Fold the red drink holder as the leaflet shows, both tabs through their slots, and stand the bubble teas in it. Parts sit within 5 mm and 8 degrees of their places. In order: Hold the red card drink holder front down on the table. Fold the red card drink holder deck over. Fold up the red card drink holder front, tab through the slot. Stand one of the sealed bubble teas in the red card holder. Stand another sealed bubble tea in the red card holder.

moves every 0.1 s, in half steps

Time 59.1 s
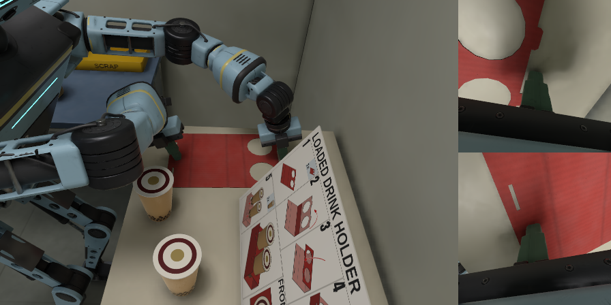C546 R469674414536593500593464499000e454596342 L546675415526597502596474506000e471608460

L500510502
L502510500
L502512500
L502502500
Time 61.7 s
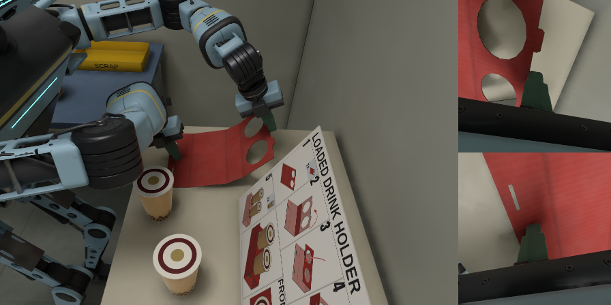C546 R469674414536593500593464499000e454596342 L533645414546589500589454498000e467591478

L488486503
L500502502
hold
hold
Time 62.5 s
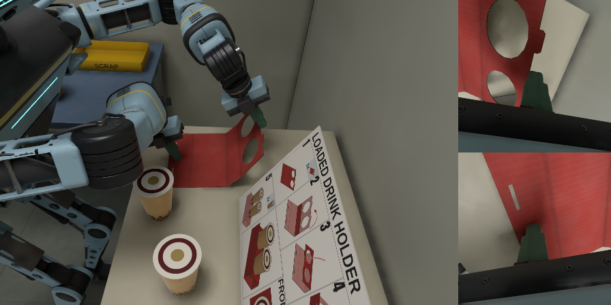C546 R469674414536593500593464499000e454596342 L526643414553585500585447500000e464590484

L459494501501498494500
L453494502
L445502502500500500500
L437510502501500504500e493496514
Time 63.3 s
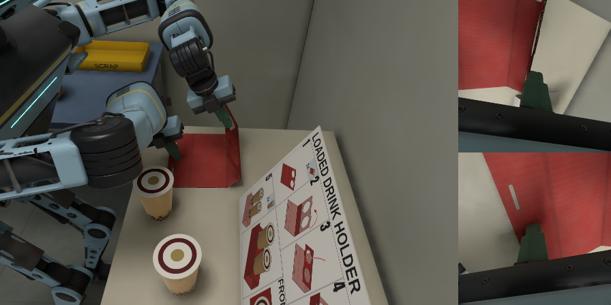C546 R469674414536593500593464499000e454596342 L505644414541591501591459501000e461589489

L529506500499500533500
L524510499499500533500
L518514500499500533500
L513514501499500531500
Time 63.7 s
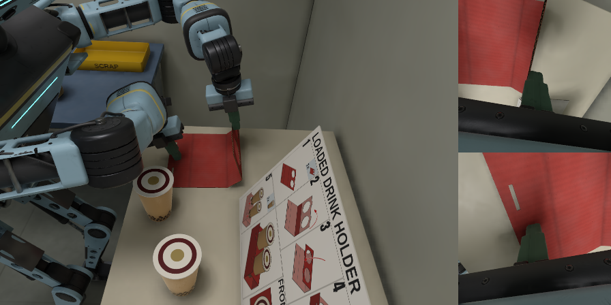C546 R469674414536593500593464499000e454596343 L510646414518598501598482501000e464590484

L506508501498500519500
hold
L500502500500500502500
hold
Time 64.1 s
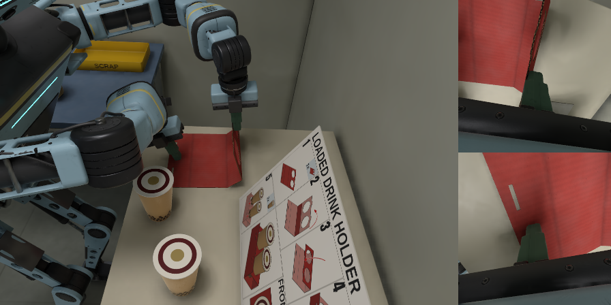C546 R469674414536593500593464499000e454596343 L510646414512599500599488501000e465591482

L502502502500500500500
L502502502500500500540
L502502502500500500540
L500502500500500500540
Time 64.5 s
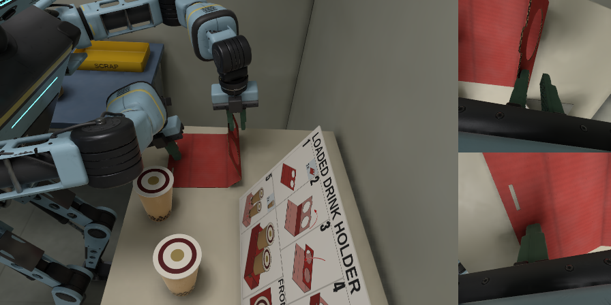C546 R469674414536593500593464499000e454596343 L510646414512599500599488501026e465591482

L500502500500500500540
L502502500500500500540
L502502502500500500540
L502502500500500500532
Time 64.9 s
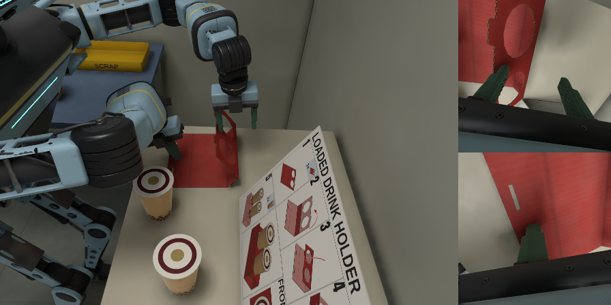C546 R469674414536593500593464499000e454596343 L510646414512599500599488501084e465591482

hold
hold
L500502502
L498504500498500502500
L482516500499500515500
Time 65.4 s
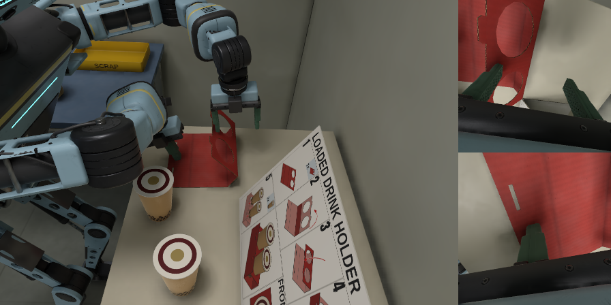C546 R469674414536593500593464499000e454596343 L510647414512599500599488501094e465591482

L463530500500500529500
L455548500500500535500
L457560502498500537500e506530490
L461566501500500537500
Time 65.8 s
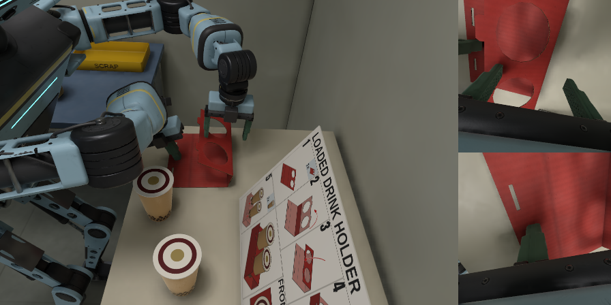C546 R469674414536593500593464499000e454596343 L501656414487599500599513501094e466596480

L466566502500500537500
L475552499500500535500
L486534501499500533500
L494520499499500531500
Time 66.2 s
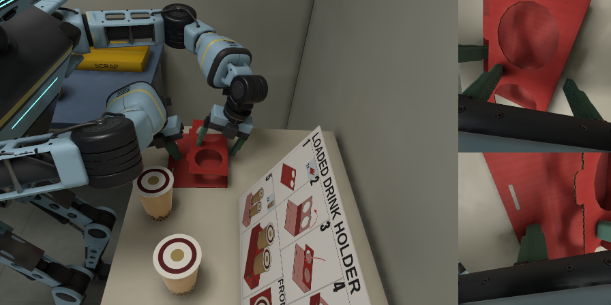C546 R469674414536593500593464499000e454596342 L495667414461592500592539501094e468605475

L498514500499500525500
L500516500499500515500
L500518502
hold
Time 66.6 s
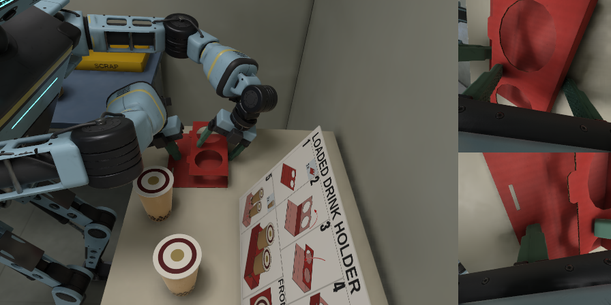C546 R469674414536593500593464499000e454596343 L494669414450587499587550501094e469609470

hold
hold
R496506499
R494492499499500506500
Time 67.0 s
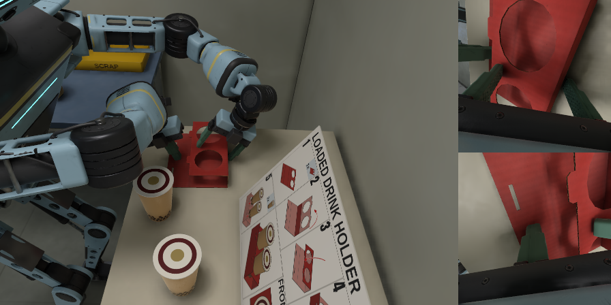C546 R469674414535594500594465500000e454596342 L494669414450587499587550501093e469609470

R484488500500500518500
R471490498499498531500
R465496498498498537500
R465500500501498539500
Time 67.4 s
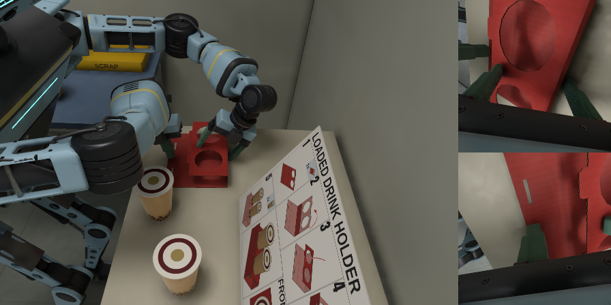C546 R463672414517599500599483501000e454597340 L494669414450587499587550500093e469609470

R469504501500498535500
R473506500500500529500
R484504500500500516500
hold
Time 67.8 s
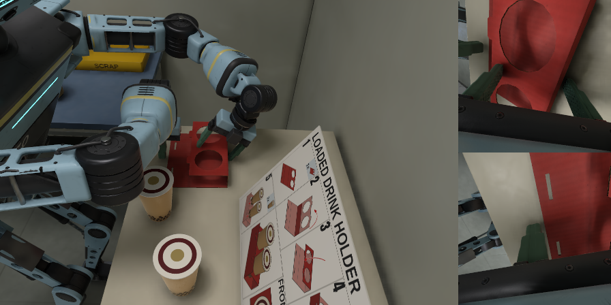C546 R457672414496600500600504501000e455602339 L494669414450587499587550500093e469609470

R500500502500500502500
hold
hold
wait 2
R504502499
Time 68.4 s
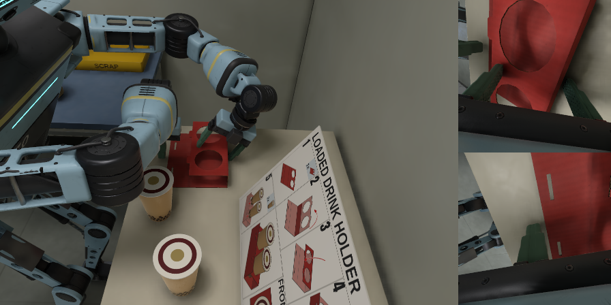C546 R457672414495600500600505501000e455602339 L494669414450587499587550500093e469609470

hold
hold
hold
R502504500
R502506502
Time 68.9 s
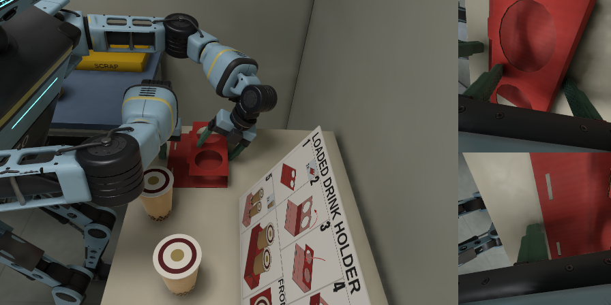C546 R458673414495600500600505501000e455602339 L494669414450587499587550500093e469609470

R504508501
R504508501
R504508501
R502510502
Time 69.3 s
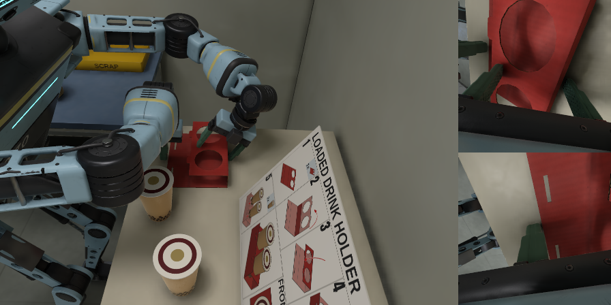C546 R458674414496600500600504501000e455603339 L494669414450587499587550500093e469609470

R500512502
R500512500
R500500500 L502500500
hold
hold
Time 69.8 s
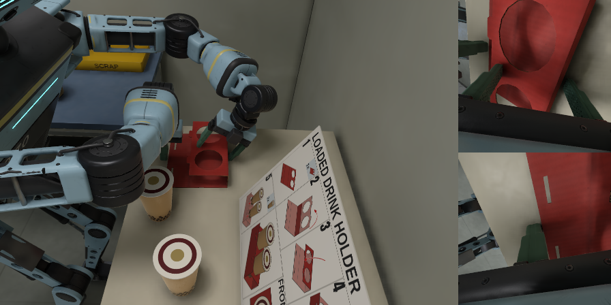C546 R459675414496600500600504501000e455604339 L494669414450587499587550501094e469609470

R500502500 L500502500
hold
hold
R508502500 L500508500
R515502501 L500512500
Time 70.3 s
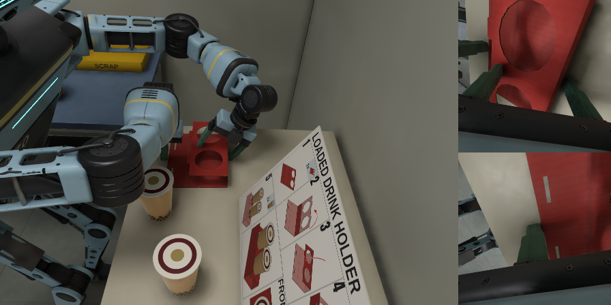C546 R459675414495600500600505501000e455604339 L494669414450587499587550501094e469609470

R516502500 L500514500
R516502500
R512500499
R510498500500500498500
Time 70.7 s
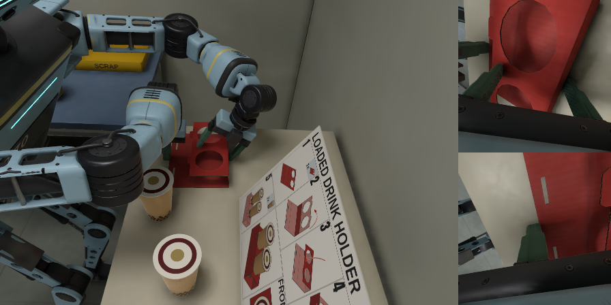C546 R461675414495600500600505502000e455604340 L494670414451587499587549501093e469609470

R510496500
hold
hold
hold
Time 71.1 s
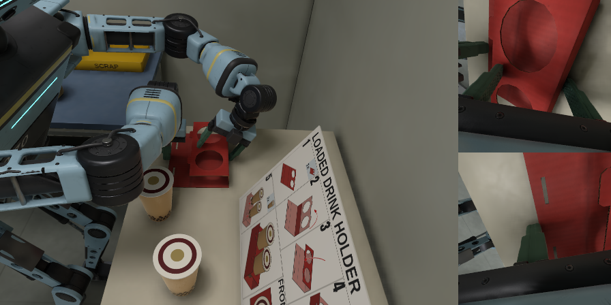C546 R461674414495600500600505502000e455604340 L494670414451587499587549501093e469609470

R518500498
R524498499
R526490498
R524480499
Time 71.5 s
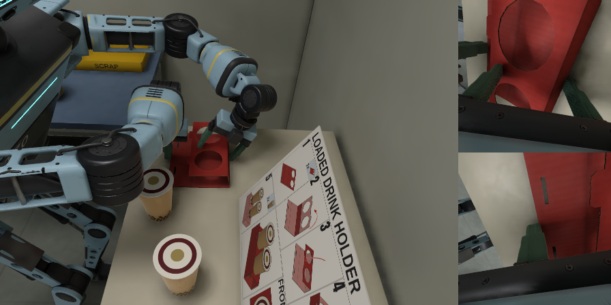C546 R462673415494600500600506502000e455604340 L495670414452588499588548501094e469609470

R524474499501502485500
R526472498500502473500
R524472499501502467500 L494512501
R522476497500500463500
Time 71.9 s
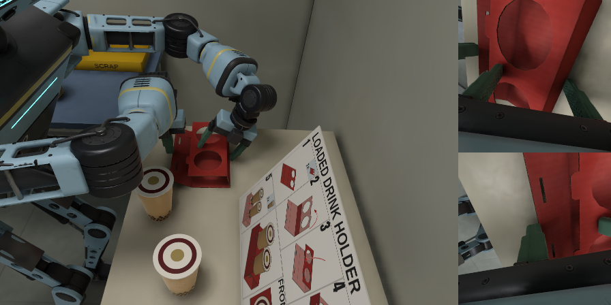C546 R464667415510599500599490502000e455598339 L495670414452588499588548501094e469609470

R524482499500500463500
R528486498500500465500
R534490498501500467500
R536496498500500471500e498492502
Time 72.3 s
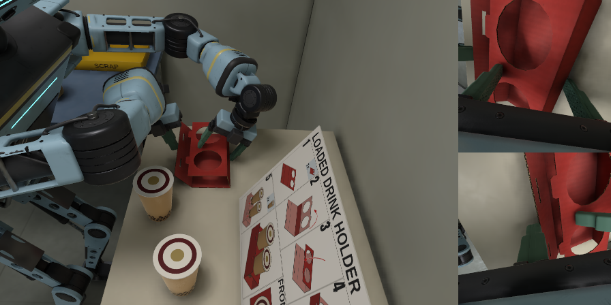C546 R468664414534594501594466502000e454591340 L495670414452588499588548501094e469609470

R527502500500500482500
hold
hold
hold
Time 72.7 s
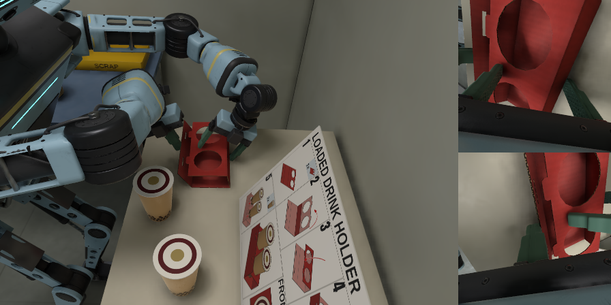C546 R470664415539592501592461502000e454591341 L495670414452588499588548501094e469608470

R512500499 L498504500500500508500
R520498499500500498500 L502496500499502513500
R524500499 L502496500
R523500501502500498500 L500498498
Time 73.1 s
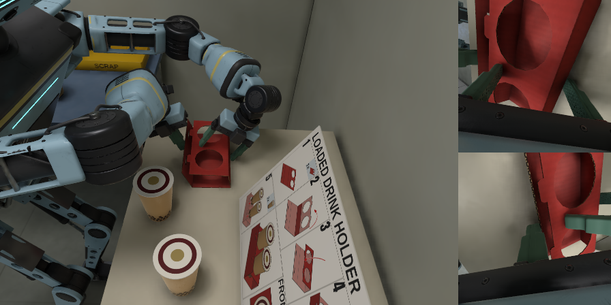C546 R474663415540592501592460502000e454591341 L496669414448585499585552500094e470609468

R518502500 L496498499500500502500
R514504499500500498500
L496502499500500500500
L496504499501500496500
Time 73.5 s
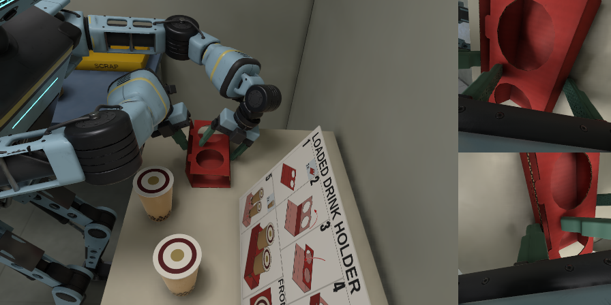C546 R475663415540591501591460502000e454591341 L496669414448586499586552500094e470609468

L496506499501500494500
R508502500 L496508499
R510502500 L496510499501500494500
L496510499501500494500
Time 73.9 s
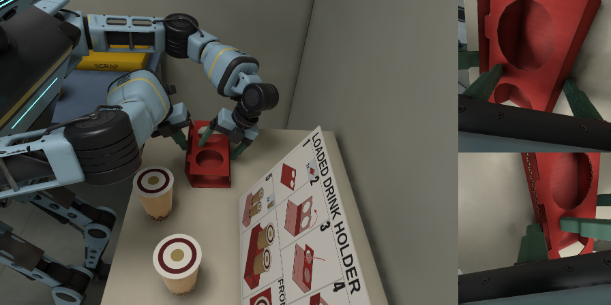C546 R475664415540592501592460502000e454591341 L496669414452588499588548500094e469608470

R516502500
R520502499 L496508499500500502500
R525502501 L496508499
R527502500 L494508499500500502500
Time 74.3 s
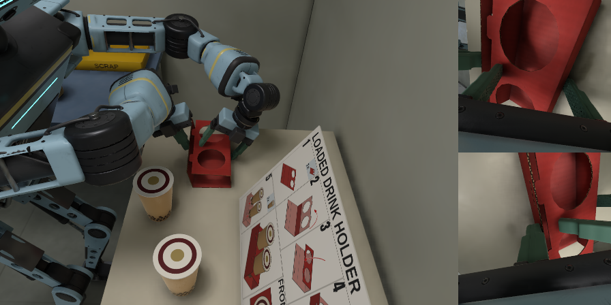C546 R477663415540592501592460502000e454592341 L496668414451587499587549501094e470608469

L494510499
hold
R506504499
R494502499 L492508500
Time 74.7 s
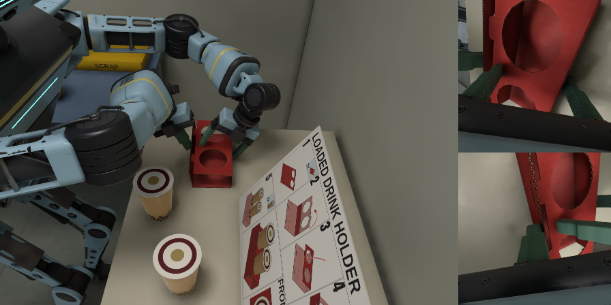C546 R477663415540592501591460502000e454592341 L496668414451587499587549501095e470608469

R477500499 L496502499
R467496499 L500496500
R475494499 L500492500
hold
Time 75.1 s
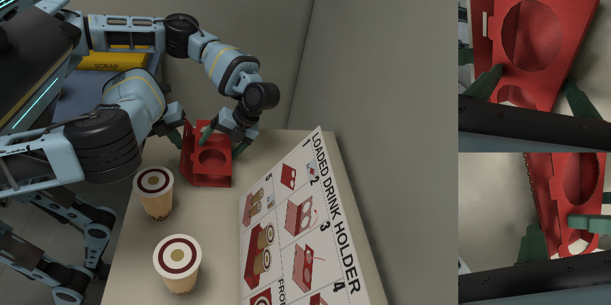C546 R472663415541591501591459502000e454591341 L496667414451587499587549501094e470608469

hold
L502502500
hold
hold
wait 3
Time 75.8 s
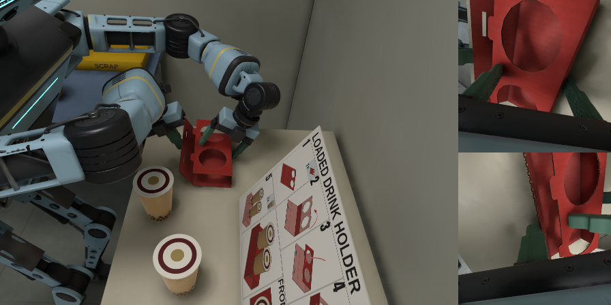C546 R472663414541591501591459502000e454591341 L496667414451587499587549501094e470608469

R498498500
hold
hold
hold
R500502500 L498504500
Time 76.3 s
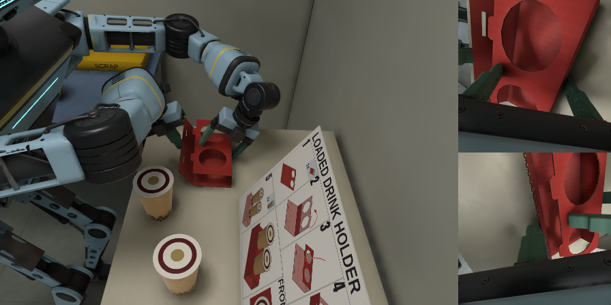C546 R472662415541591501591459502000e454590341 L496668414451587499587549501094e470608469

R502504500 L496508499
R506506501 L496510499
R510504500 L496512501500500500500
R513502501 L496508501
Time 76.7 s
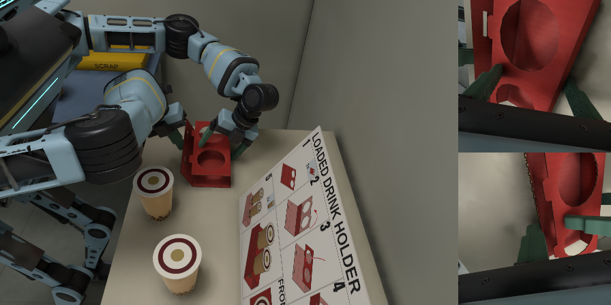C546 R473663415541591501591459502000e454591341 L496669414451587499587549501094e469609470

R515502501
R515502501
R510500500
R506500499
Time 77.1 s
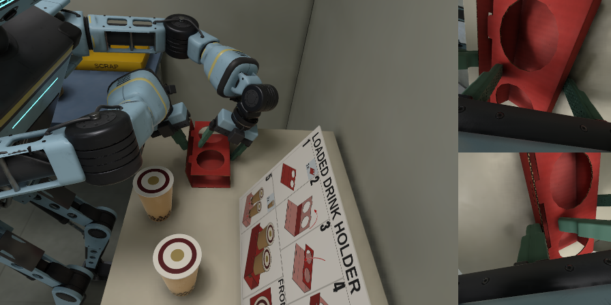C546 R475663415541591501591459502000e454591341 L495669414451587499587549501094e469609470

hold
hold
R500502500 L498504500500500500500
L496504501500500498500
hold
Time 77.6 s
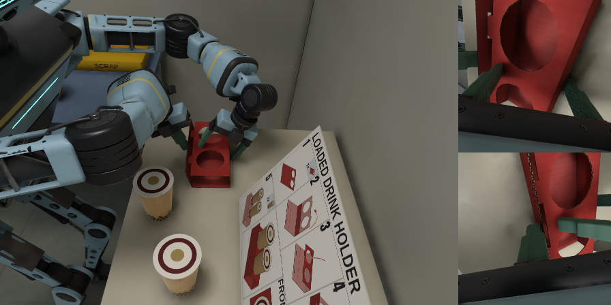C546 R475663415541591501591459502000e454592341 L495669414453588499588547501094e469609470

hold
R504500499 L498504500500500500500
R508500500
R510500500
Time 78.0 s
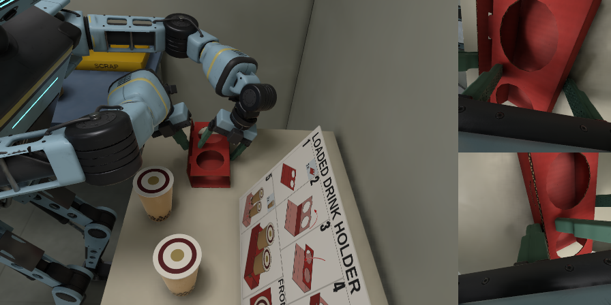C546 R476663415541591501591459502000e454592341 L495669414453588499588547501094e469609471

R508502500
hold
hold
R502502500
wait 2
R506502501
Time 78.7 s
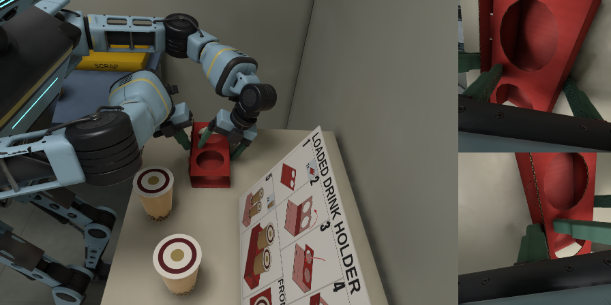C546 R477663415541591501591459502000e454592341 L495669414453588499588547501094e469609471

R510502500 L498502502501502504500
R512502499
R514502499
R514502499
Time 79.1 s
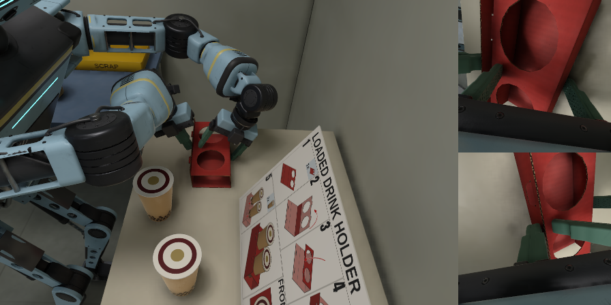C546 R478663415540591501591460502000e454592341 L496669414453588499588547500095e469609470

hold
R500502498
R487502499 L496500499499500506500
R473498498 L500494500
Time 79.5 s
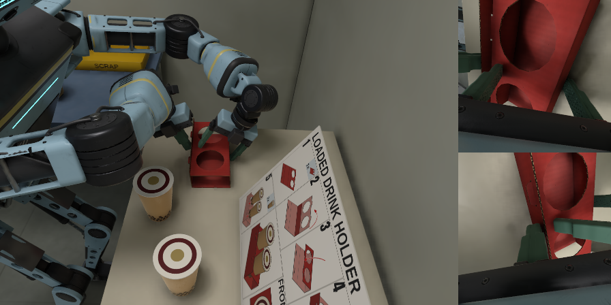C546 R476663415541591501591459502000e454592340 L495669414451587499587549500094e469609470

R463494500 L504488501
R473494500 L504488501
L502496500
hold
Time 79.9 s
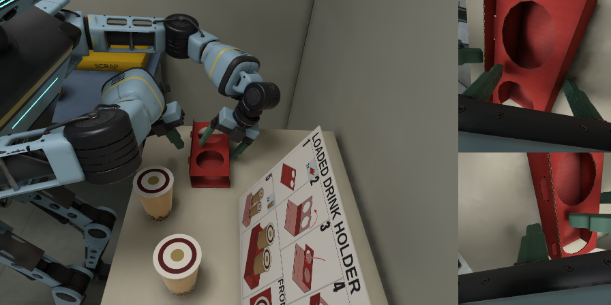C546 R472663414541591501591459502000e454591341 L496668414451587499587549500094e470608469

hold
R494476499500500500540 L506486501500500500516
R487450495502502500540 L512470499e503478493
R487432472508506500540 L518452498
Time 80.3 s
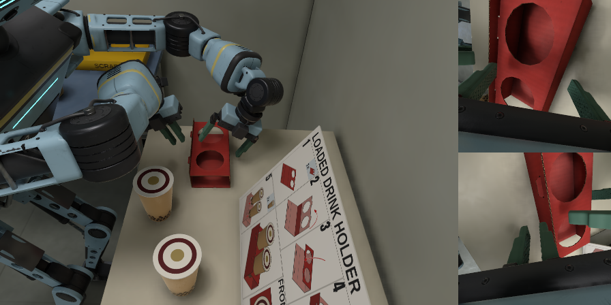C546 R470656414541591502591459501023e454588339 L498663414451587499587549500110e470606468

R490430447515512501540 L520444496500500498500
R498434427521516501540 L509444484495504495500
R503440415525516501540e491474379 L490448474490508492500
R504444411527518500540e482480375 L473456463486512491500
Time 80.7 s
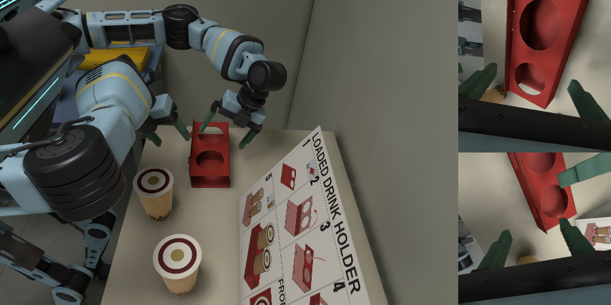C546 R470641397542590512590460484081e453581318 L498652410455589496589545494110e470601468

R504446411525518501536e472484377 L461462456483514489500
R504450411525518501500 L456466452481514488500
R503454407527518500500 L456468452481514488500
R505462405527520500500 L456470452483514488500e496486511
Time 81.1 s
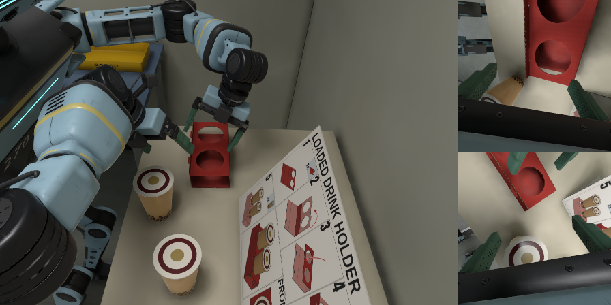C546 R471630377545586524587465464110e446580291 L489644399462592488591535479110e469598472

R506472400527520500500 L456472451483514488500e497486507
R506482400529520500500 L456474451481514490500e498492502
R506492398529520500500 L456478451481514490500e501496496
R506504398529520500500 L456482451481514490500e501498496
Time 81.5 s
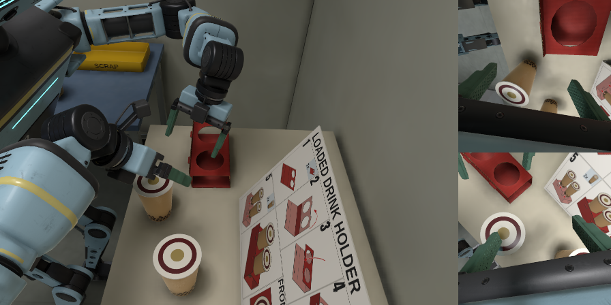C546 R472627355549580535580475445110e428587265 L479639388469593480591523465110e469596472

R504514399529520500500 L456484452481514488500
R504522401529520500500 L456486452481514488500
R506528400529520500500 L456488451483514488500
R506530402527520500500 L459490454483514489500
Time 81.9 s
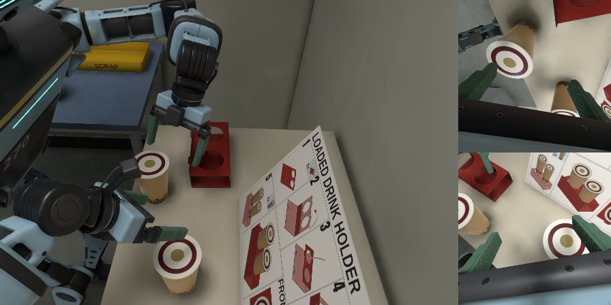C546 R473632333555571544570489429110e403598247 L470636378475592470588509453110e469596470

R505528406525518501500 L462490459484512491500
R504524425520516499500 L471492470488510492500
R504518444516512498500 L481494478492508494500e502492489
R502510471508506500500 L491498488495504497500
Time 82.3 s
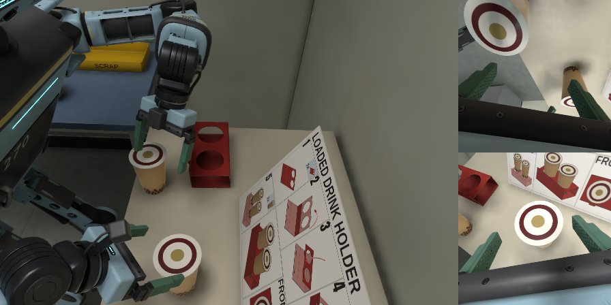C546 R474637318560564547562499422110e384602242 L464634371478591464585500447110e470596468

hold
hold
hold
R505504503 L492500520
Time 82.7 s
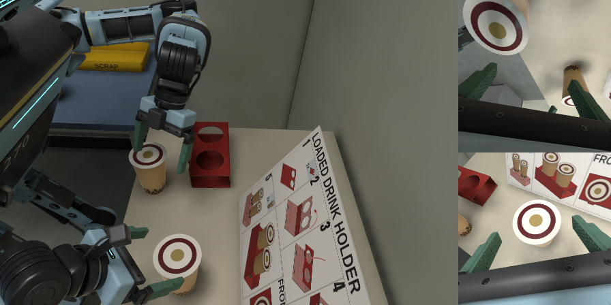C546 R474637318560564547562500421110e383602242 L464634372478591464585500447110e470596468

R512510508 L483502543
R515516513 L477502563
R518520514e525496502 L475504569
R520522514e528498504 L473512562
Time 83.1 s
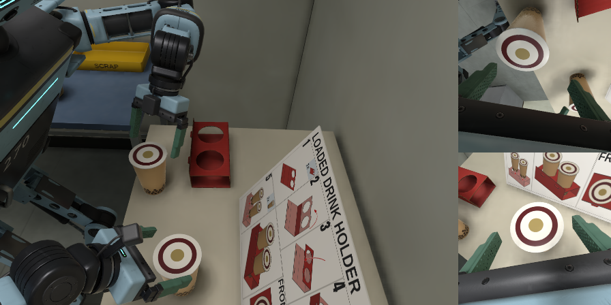C546 R478640321560564547562500421110e387602243 L459635385478590464585500447110e467597480

R520522514 L473524545
R520524514 L482538519
R520524516 L488548494e500520502
R517524512 L490552484e505518487
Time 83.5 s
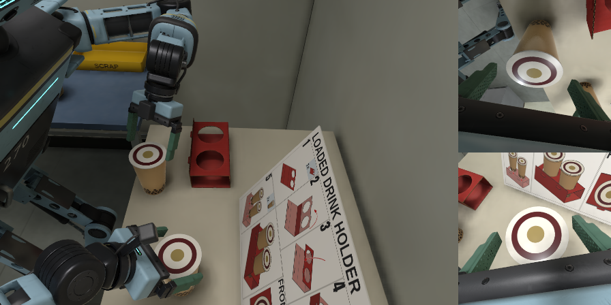C546 R482645324560564547562500421110e394603244 L455644388477590464585500447110e464601485

R515520511 L490550482
R512516509 L490546484
R510512508 L491538486
L494522491
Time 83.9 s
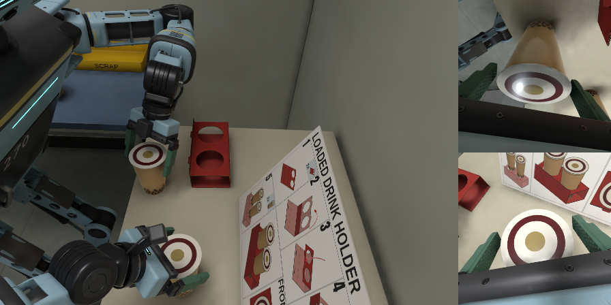C546 R485649326560564547562500421110e398605246 L453653384477590464585500447110e466606482

hold
hold
hold
R500500500500500500494 L502500500500500500494
hold
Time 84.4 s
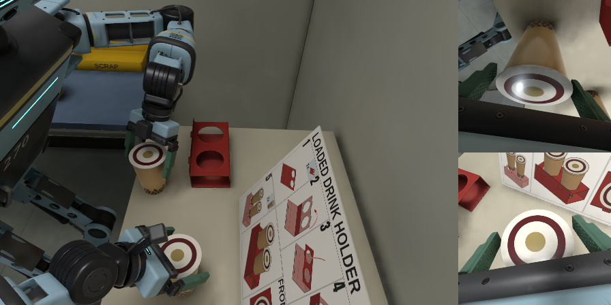C546 R485649326560564547562500421105e398605246 L453653384477590464585500447110e466607482

R500500500500500500494 L500500500
hold
R500500500500500500494
hold
